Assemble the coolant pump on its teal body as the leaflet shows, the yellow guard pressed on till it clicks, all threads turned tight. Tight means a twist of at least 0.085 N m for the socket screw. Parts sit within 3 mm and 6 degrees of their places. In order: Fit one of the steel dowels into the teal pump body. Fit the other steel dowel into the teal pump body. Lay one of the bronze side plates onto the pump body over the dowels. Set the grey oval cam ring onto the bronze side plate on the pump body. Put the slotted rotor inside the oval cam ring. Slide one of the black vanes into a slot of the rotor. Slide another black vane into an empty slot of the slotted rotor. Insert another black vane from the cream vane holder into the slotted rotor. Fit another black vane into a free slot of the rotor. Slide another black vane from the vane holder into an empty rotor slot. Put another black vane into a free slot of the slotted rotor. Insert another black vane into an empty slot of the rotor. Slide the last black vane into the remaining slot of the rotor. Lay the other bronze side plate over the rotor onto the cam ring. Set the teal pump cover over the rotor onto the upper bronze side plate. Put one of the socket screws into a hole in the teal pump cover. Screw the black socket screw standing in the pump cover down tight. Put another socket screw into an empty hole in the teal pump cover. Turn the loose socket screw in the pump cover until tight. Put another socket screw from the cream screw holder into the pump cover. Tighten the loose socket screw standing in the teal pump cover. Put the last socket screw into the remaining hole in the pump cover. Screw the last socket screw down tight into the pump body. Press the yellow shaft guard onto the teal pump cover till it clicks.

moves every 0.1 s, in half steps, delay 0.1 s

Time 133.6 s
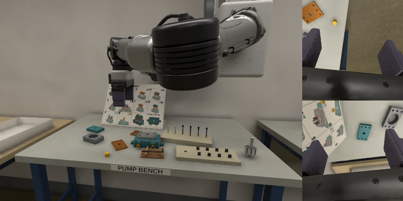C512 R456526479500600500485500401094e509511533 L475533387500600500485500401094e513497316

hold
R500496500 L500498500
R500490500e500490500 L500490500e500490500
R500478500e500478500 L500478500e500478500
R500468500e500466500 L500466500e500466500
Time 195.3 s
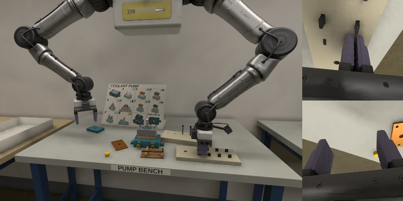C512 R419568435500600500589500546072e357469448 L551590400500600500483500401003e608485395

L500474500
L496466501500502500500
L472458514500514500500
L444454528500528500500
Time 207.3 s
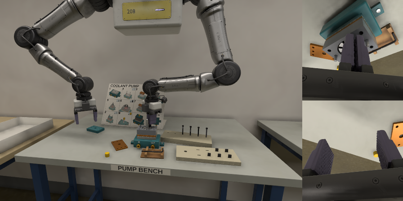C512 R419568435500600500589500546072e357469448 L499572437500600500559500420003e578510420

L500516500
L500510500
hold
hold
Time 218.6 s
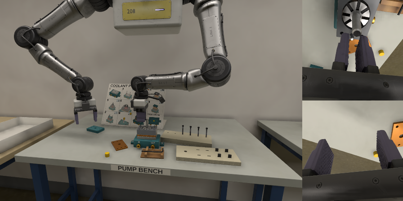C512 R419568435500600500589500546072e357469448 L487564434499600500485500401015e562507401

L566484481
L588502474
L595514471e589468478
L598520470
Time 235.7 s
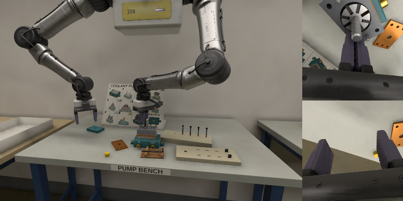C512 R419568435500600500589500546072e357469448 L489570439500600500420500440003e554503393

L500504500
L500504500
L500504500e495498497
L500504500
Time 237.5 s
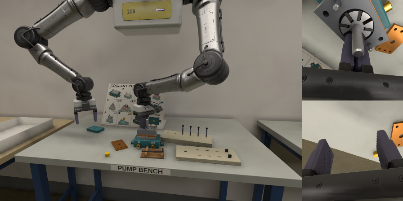C512 R419568435500600500589500546072e357469448 L489575439500600500419500441003e553504394

hold
hold
hold
hold
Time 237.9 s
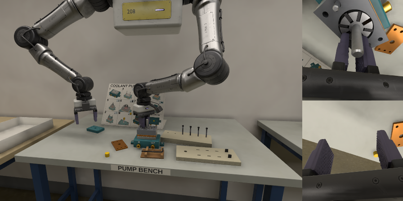C512 R419568435500600500589500546072e357469448 L489575439500600500419500441015e553504394

hold
L500488500
L500474500
L500462500
L502452500500498500500
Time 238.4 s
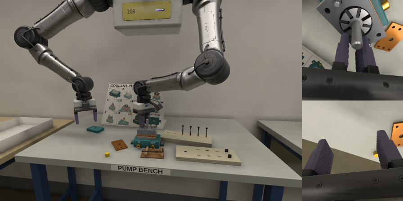C512 R419568435500600500589500546072e357469448 L489570439500600500419500441015e553503392

L506432499500492500500
L515418495500484500500
L541422485500482500500e542484477
L567442477500482498500e566478475
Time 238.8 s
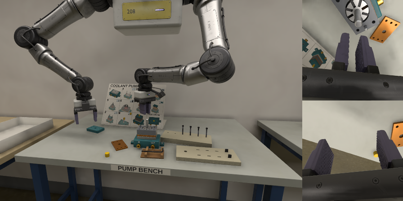C512 R419568435500600500589500546072e357469448 L494554437499600500425500434015e559500388

L586476469500482498500e589474480
L594508469500480500500e605472492
L598530468500480500500e609468499
L596538467500482500500e604464504
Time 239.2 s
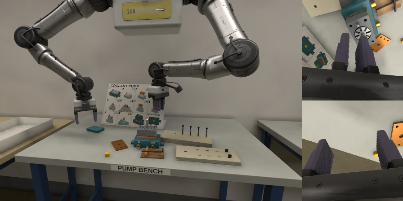C512 R419568435500600500589500546072e357469448 L513554431500600500435500424015e580494386

L594540469500482500500e599462509
L594538469500482500500
L596538467498482500500
L594538467498482500500
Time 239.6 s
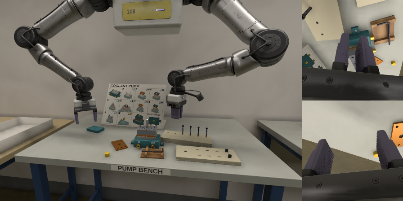C512 R419568435500600500589500546072e357469448 L533562423500600500446500416015e601486389

L594540469500480500500
L594540469500480500500e563456519
L594538469500482500500
L594538467500482500500
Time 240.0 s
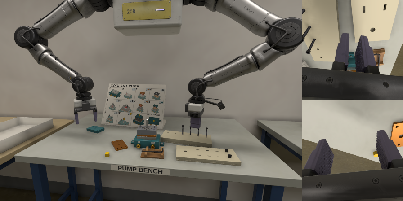C512 R419568435500600500589500546072e357469448 L554571417500600500459500409015e615476393

L594538469500482500500
L592540468500482500500
L587542469500482500500
L581542472500482500500
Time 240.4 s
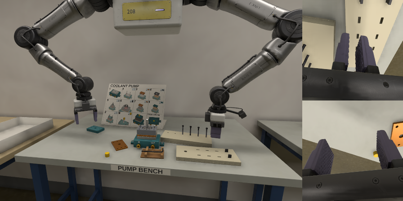C512 R419568435500600500589500546072e357469448 L573580410500600500471500404015e624470398

L562540480500480500500
L540534487500482498500
L518520494500490498500
hold
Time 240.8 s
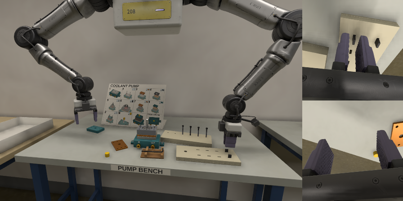C512 R419568435500600500589500546072e357469448 L583587406500600500483500401015e624470400

L500500500
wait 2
L499504498
L499508496e492504492
L499514496e490508491
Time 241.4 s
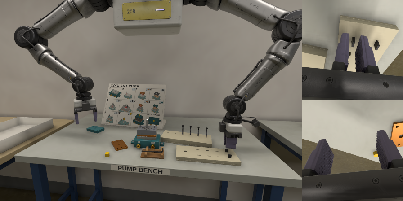C512 R419568435500600500589500546072e357469448 L583587406500600500483500401015e624471399

L499516498e491510496
L500516502500500500500e492510500
L500512500
L500508498
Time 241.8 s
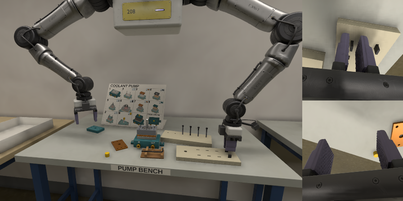C512 R419568435500600500589500546072e357469448 L583590406500600500483500401015e622473399

hold
hold
L500500500500500500485
hold
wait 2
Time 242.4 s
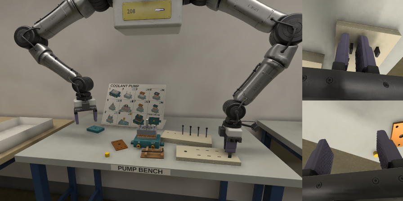C512 R419568435500600500589500546072e357469448 L583591406500600500483500401015e621473399

hold
hold
hold
hold
L500492500
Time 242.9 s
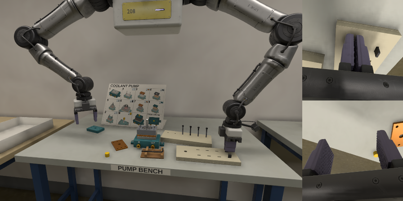C512 R419568435500600500589500546072e357469448 L583591406500600500483500401003e621473399

L500482500
L500472500
L498466501500502500500
L478464507500516500500
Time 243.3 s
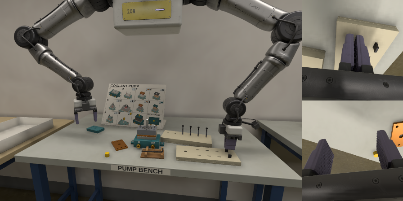C512 R419568435500600500589500546072e357469448 L583587406500600500483500401003e624469399

L455464510500530500500
L431468514500536500500
L420472518500538500500
L413476518500538500500
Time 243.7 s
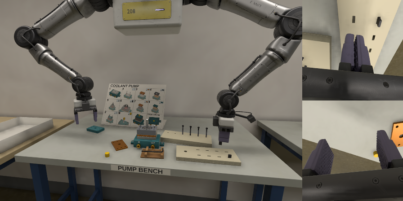C512 R419568435500600500589500546072e357469448 L572579408500600500462500407003e621470395

L413478518500538500500e461532481
L413480518500538500500
L413480520500538500500
L411480518500536500500
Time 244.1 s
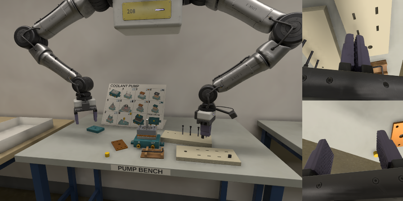C512 R419568435500600500589500546072e357469448 L553574412500600500437500422003e611478390

L413482518500536500500
L415482521502536500500
L415480519500538500500e434534482
L413480518500538500500e431534488
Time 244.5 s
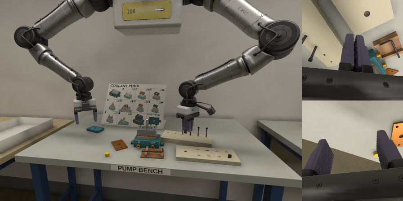C512 R419568435500600500589500546072e357469448 L534570417500600500418500442003e596485384

L413480520500536500500e420530481
L413480520500536500500
L413482518500538500500
L413484518500538500500
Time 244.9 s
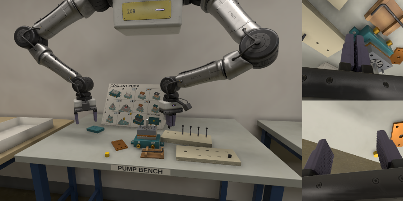C512 R419568435500600500589500546072e357469448 L516566421500600500406500467003e577491380

L411488518500538500500
L417500519502536500500
L428512518500536500500
L452524511500538500500
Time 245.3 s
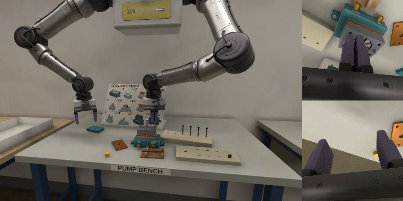C512 R419568435500600500589500546072e357469448 L498565425500600500400500495003e557493378

L474528504500536500500
L492520500500520500500
hold
hold
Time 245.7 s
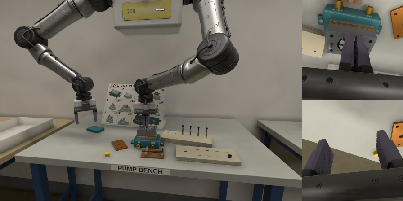C512 R419568435500600500589500546072e357469448 L492569426500600499401500515003e551493378

hold
L500504498515502499500
L500508498525502498500
L501506496519500498500
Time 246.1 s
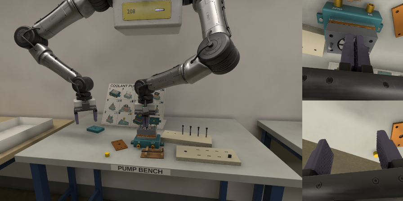C512 R419568435500600500589500546072e357469448 L493570426501600509401500516003e552492377

L500504502
L498504500
hold
L499502498
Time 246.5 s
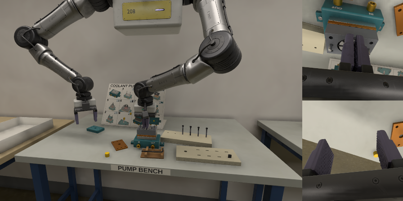C512 R419568435500600500589500546072e357469448 L492571426501599512401500515003e552492377

L500504498
L500504498
hold
hold
